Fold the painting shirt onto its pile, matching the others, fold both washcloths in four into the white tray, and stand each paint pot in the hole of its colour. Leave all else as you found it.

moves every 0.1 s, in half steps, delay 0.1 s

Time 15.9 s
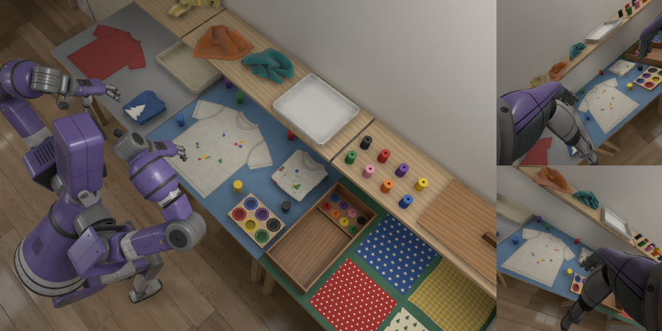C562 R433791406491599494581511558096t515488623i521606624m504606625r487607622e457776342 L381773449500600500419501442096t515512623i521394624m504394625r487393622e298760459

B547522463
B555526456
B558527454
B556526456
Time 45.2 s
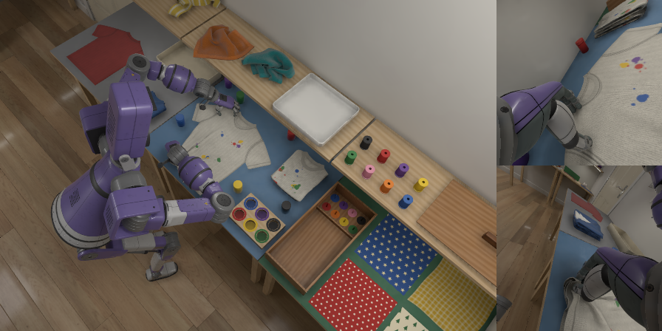C562 R418901471499600501462498592000t516543622i520559625m504558625r488553622e476852390 L478904535502600505400502499058t514490624i521417626m504417625r487417622e386824536

R505500503 L502504497t503470494i499515498m500508498
R505500503 L502504497t503467492i499518497m500511498r500504500
R505500503 L502502497t502475493i500516497m500511499r500506500
R505500503 L502500497t501489497m500509499r500509500
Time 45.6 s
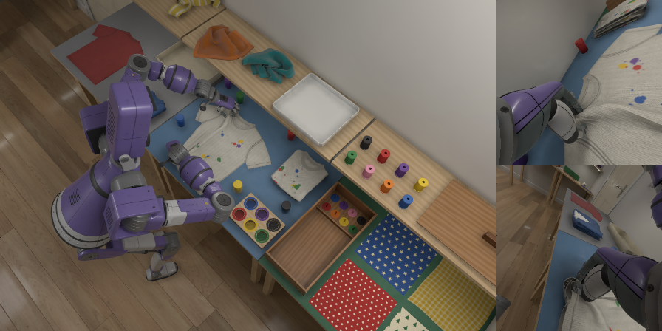C562 R419901471499600501462498593000t516543622i520559625m504558625r488553622e476852390 L479904534502600505400502499020t516464620i520431624m504426624r487423622e386824536

R505500503 L503500495t500501502i500504500m500506500r500510500
R506500502 L503500495t499506504i500501501r500509500
R506500502 L503500495t499507504i500500501m500501501
R505500503 L502500497t499508503i500498501r500502500
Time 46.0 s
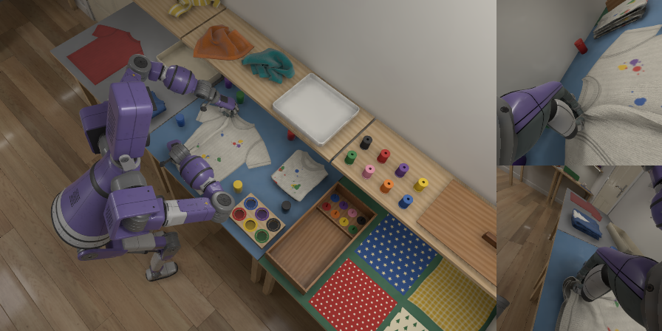C562 R420901472499600501462498592000t516543622i520559625m504558625r488552622e476851390 L479904533502600505400502499005t517457620i520439623m504435623r487434622e387825535

R505500503 L502500497t499513504i501496502m500499502r500498500
R505500503 L502500497t499511503
R505500503 L503500495t500505502i501498501m500501501r500501500
R505500503 L503502495t500498500m500501500r500505500
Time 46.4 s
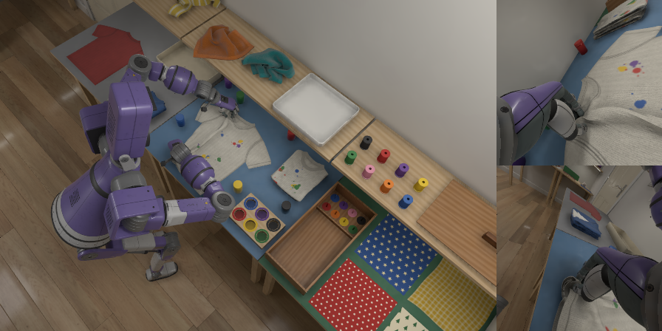C562 R421901473499600501462498592000t516543622i520559625m504558625r488552622e477851390 L480904532502600505400503499018t515468624i521436625m504434625r487435622e387825535

L503504495t501490498i500504499m500503499
R505502503 Lt502481494i499509497m500505498r500504500
R505502503 L502502497t503475490i499514495m500507497
R505500503 L502502497t503476489i499514495m500507497r500502500
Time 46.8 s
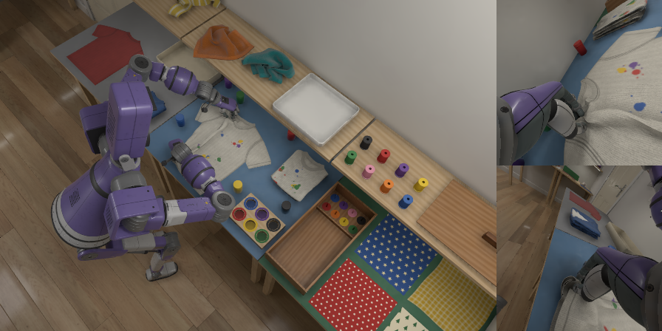C562 R422901473499600501462498592000t516543622i520559625m504558625r488552622e477850390 L480904531502600505400502499008t515461623i521439624m504437625r487439622e388825535

R503500502 L503500495i499513496m500506498
R503500502
Lt503480490i500514495m501505499r500502500
Lt503479489i500515494m501506498r500502500
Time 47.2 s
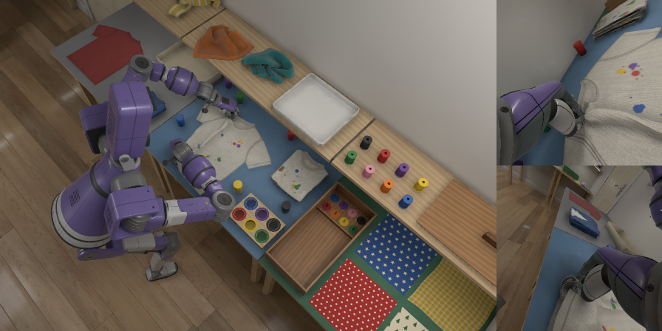C562 R423901474499600501462498592000t516543622i520559625m504558625r488552622e477850391 L481904531502600505400502499000t515456621i520442624m504441623r487441622e388825535

Lr500502500
Lt503478489i499516494m500507498r500502500
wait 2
Lt503477488i499517493m500507497r500501500
R500498500 L501500498r500501500
R502492497 L504492498501500498500
R507484493 L506480495
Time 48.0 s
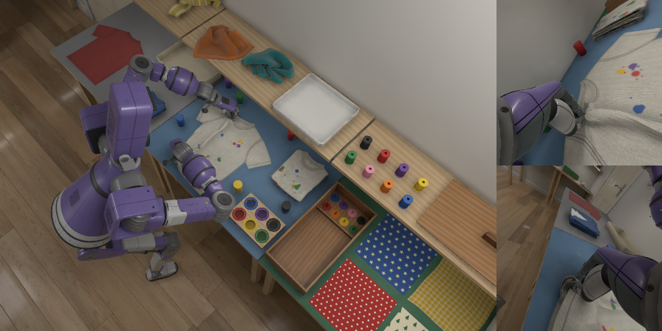C562 R423901474499600501462498592000t516543622i520559625m504558625r488552622e477850391 L481904530502600505400502499000t515456621i520442625m504442624r487445622e388825535

R512474487500502503500 L510466490502500497500
R514466483499504504500 L513458485503502495500
R517464480498504503500 L516456482503502495500
R518464481498504503500 L516454482503502495500
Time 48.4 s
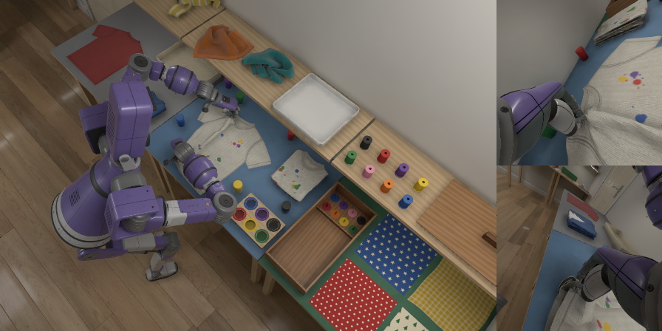C562 R425896471498600502463498593000t516543622i520559625m504558625r488552622e479847388 L483898528505600507400505500000t515455621i519442625m504442624r487445622e388823535

R521464481498504503500 L517456480506502495500e503484500
R521464481498504506500 L517458480507500493500e506486499
R521462481498506506500 L518458478506500492500e506488499
R521464481497506505500 L518462478506500492500e506492499
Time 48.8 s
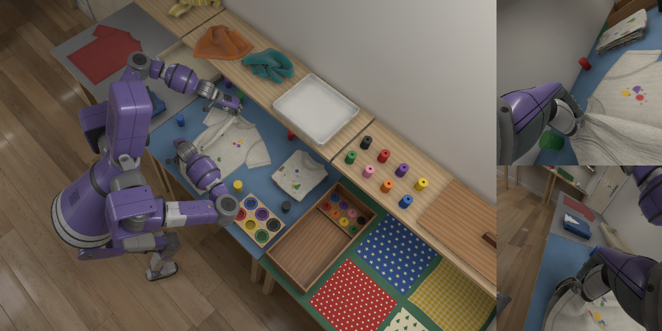C562 R428889467495600500466498594000t516543622i520559625m504558625r488552622e482842383 L486889525509599511400509501000t515455621i519442625m504442624r487445622e388820535

R521462478497504505500 L521460478506502492500e511490498
R523464477498504503500 L522460476507502493500
R523464477498506506500 L520460475507502493500
R525462479498506506500 L521460473507500490500
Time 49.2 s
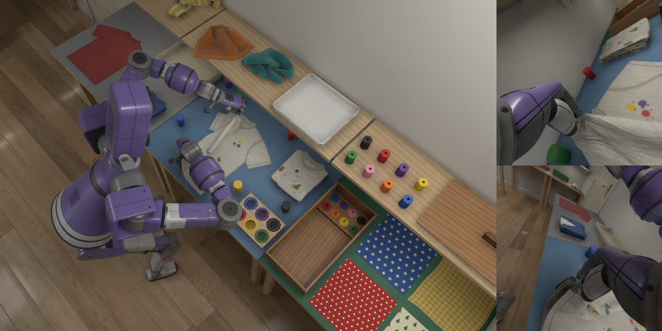C562 R433881463492600499469498595000t516543622i520559625m504558625r488552622e484837377 L490881520514598515401514502000t515455621i519442625m504442624r487445622e390818535

R523464477497504505500 L522462476506500492500
R525464476498504503500 L523462475506500492500
R526462474497506505500 L524462473507502493500
R526464474497506505500 L525466471507502493500
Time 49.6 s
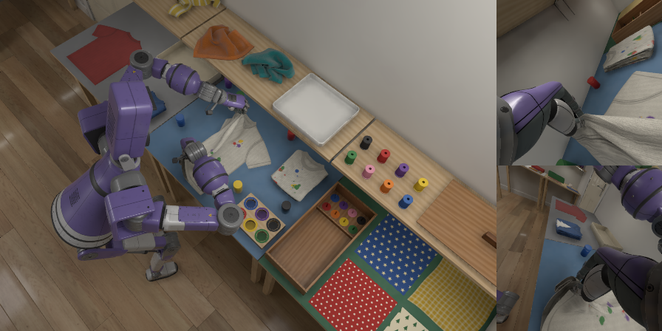C562 R437874458488599498473499596000t516543622i520559625m504558625r488552622e486832370 L495873515520596519402520503000t515455621i519441625m504442624r487445622e393817534

R529462474497506505500 L528466471507500490500
R527466475498504506500 L525468471506500492500
R523468477499504504500 L522472476506500492500
R517476483 L517478480
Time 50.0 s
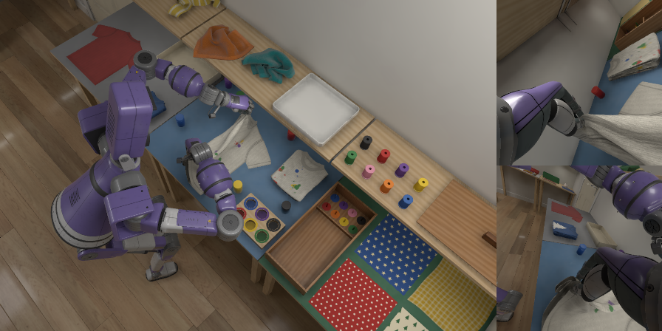C562 R443866453484599497477499597000t516543622i520559625m504558625r488552622e486828363 L500866510526594524403525505000t515455621i519441625m504442624r487445622e398816533

R509488491499502502500 L507490490504500498500
hold
L502500501
R500500500
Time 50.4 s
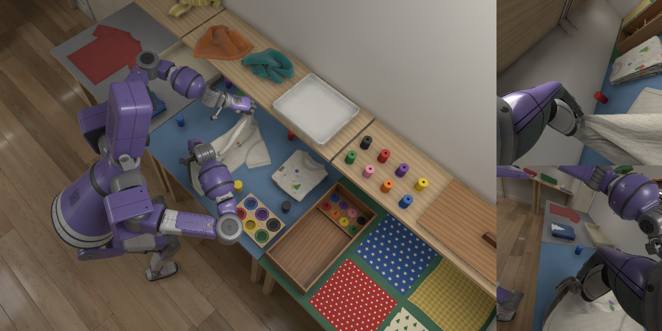C562 R445863450483598497478499598000t516543622i520559625m504558625r488552622e486827360 L503863507528592526404528506000t515455621i519441625m504442624r487445622e400815532

hold
hold
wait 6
R494506505498498499500 L493506507
R484514513498496496500 L487514515
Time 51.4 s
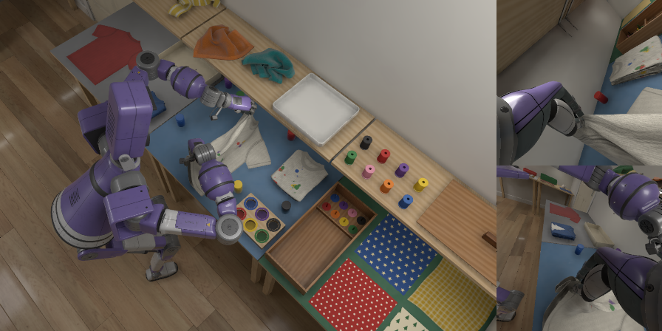C562 R445863450483598497478500598000t516543622i520559625m504558625r488552622e486827360 L503863507528592526404528506000t515455621i519441625m504442624r487445622e400815532

R472522522496496495500 L479522527
R467528526495494494500e503500551 L474528530
R467530528495494494500 L471530534
R467530528495494494500 L471532531498502499500
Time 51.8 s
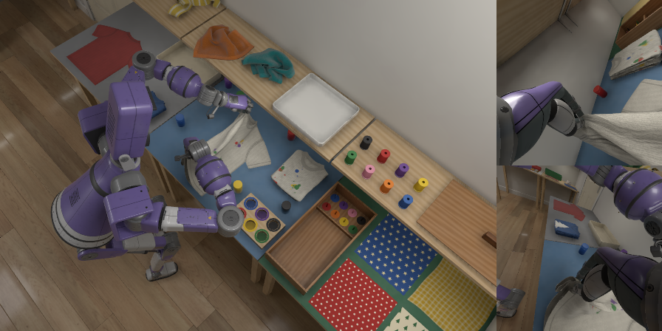C562 R440868455487599493475504597000t516543622i520559625m504558625r488552622e486827367 L498868513528592526404528506000t515455621i519441625m504442624r487445622e395817534

R466532530495494494500 L471532531497504498500
R468532531495492494500 L471534531495504497500
R469534530495492494500 L472534532493504495500
R470536528493492493500 L471536531493504495500
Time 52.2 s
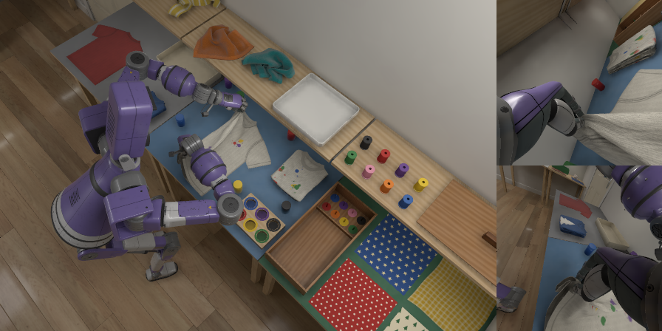C562 R433875461492599488470509595000t516543622i520559625m504558625r488552622e485830382 L492875520531592523405530507000t515455621i519441625m504442624r487445622e385821536

R470536528494492491500m501490496 L472536529493504495500
R470536528494492491500 L473536527495504494500
R471536526493492493500 L473538527495504494500
R474538526491494491500i500480492m500490495r500499500 L473538527495504497500
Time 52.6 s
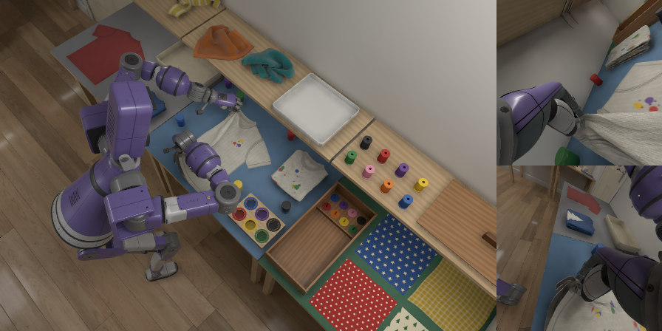C562 R427883467499598482465516592000t516543622i520559625m505557626r488552622e482832394 L487883525535592518406534509000t515455621i519441625m504442624r487445622e378824537

R474540526491492491500 L473540527495504497500
R474542526494492491500 L475542524493504495500
R474542526494492491500t503525487 L477542525495504494500
R475540524491492491500e470522550 L477542525495504494500e476530495
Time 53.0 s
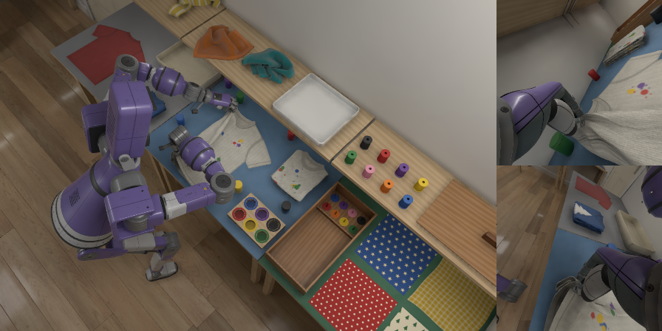C562 R423890471505597478462523590000t516543622i519558626m504557625r488552622e478834402 L482890530538592514408537510000t515455621i519441625m504442624r487445622e374826537

R475540524490492490500e463536545 L475542524495504494500e476534495
R477540523490492490500e459544540 L477540523496504495500e477532494
R479534519491494491500e464538533 L482534519496502495500
R485526514495496494500e472530522 L487526515498502496500
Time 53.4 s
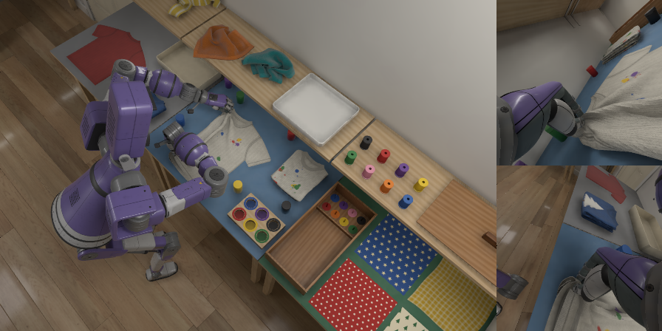C562 R418899476513595470459533585000t516543622i519558626m504557625r488552622e469842413 L477899535542590509410541511000t515455621i519441625m504442624r487445622e368834535

R493514507498496496500 L493514507
L498504503
hold
R500500500
hold
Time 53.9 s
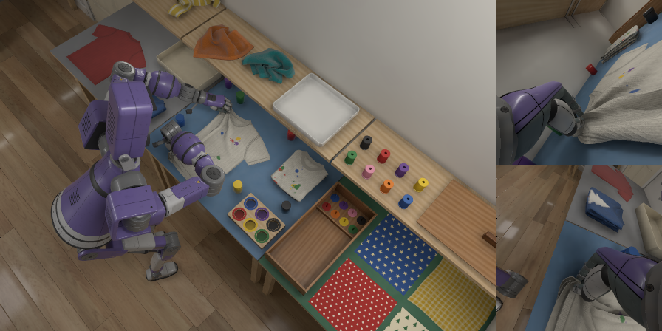C562 R417901477515594470458534584000t516543622i519558626m504557625r488552622e467844414 L476901536543590509410542512000t515455621i519441625m504442624r487445622e368835535

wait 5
Lt504478489
Rt502517492i501486494m500495497r500504500 Lt503486493i501512495m501503498r500497500
Rt500499499i502499498m500504499r500507499 Lt501504500i502500499m500495500r500492500
Rt499484502i502509500m500511500r500517500 Lt500518503i502491501m500489501r500490499
Rt499480502i502511500m500512500r500514500 Lt499522503i501489501m500489501
Rt499481503i501512501 Lt499519503i500489501m500492501r500492500
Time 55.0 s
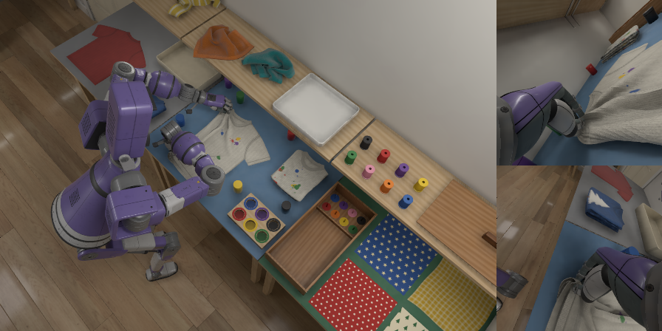C562 R417901477515594470458534584012t516536623i521562625m504563625r488563622e468844414 L476901536543590509410542512012t516464623i521437625m504435625r487437621e368835535

Rt500492501i500505500r500504500 Lt500508501i500496500
Rm500501500r500502500 Lt500503500
Rt500501500 Lr500498500
hold
hold
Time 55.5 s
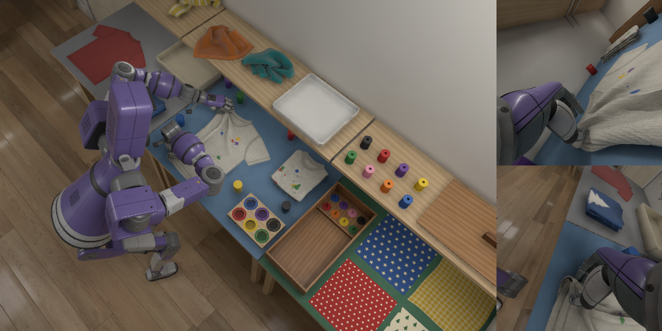C562 R417901477515594470458534584031t515524625i521570625m504570625r488570622e468844414 L476901536543590509410542512030t515475624i521431625m504430625r487430622e368835535

R500498500 L500500500m500501500
R500496500e497512498 L500498500t500502501
R500496500e495518497 L500496500
R500496500e493518495 L500494500
R502496501e497508498 L500494500
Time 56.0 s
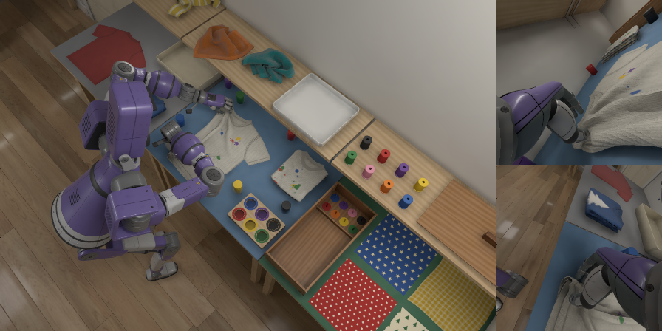C562 R417900477515594470458534584031t515524625i521570625m504570625r488570622e467846414 L476900536543590509410542512031t515477625i521431625m504431625r487430622e367835535

R500496500e498502499 L500494500498500499500
R500498500 Lt500499500
hold
hold
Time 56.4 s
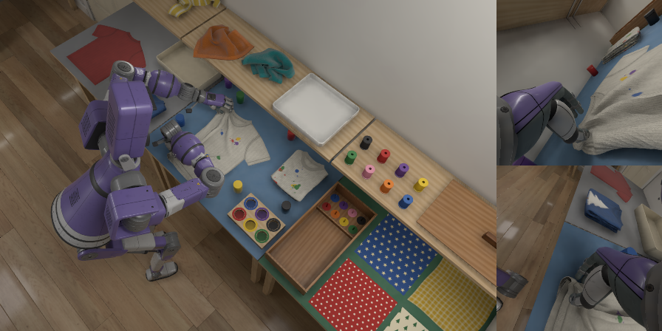C562 R417900477515594470458534584031t515524625i521570625m504570625r488570622e467847414 L476899536543590508410542511031t515477625i521431625m504431625r487430622e367834535

R500478497505500503500t500498499i500502500m500502500r500503500 L502480497501500506500t500501499i500498500m500497500r500498500e505474506
R502458494513500506500t500492499i500508500m500508500r500508500 L503460495501500513500t500507499i500493500m500492500r500492500e512446511
R506448487519502508500t500487500i500513500m500513500r500512500 L503446495502500518500t500513500i500487500m500487500r500488500e519430511
R510450483520502510500r500511500 L502450494502502521500t500512500i500488500m500488500r500488500e517434507
